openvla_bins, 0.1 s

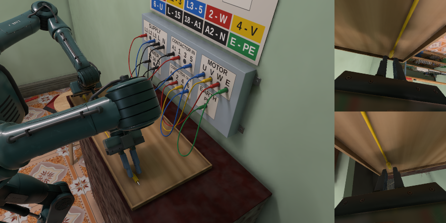R -100 180 712, 32 95 1, 84 -30 45, 17. L -360 -78 1021, -40 22 89, -84 30 -45, 17. Base. Camera 1465, 5 -79 -62

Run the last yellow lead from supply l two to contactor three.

128 130 130 128 127 128 39 128 130 130 128 128 128 39 128 128 128
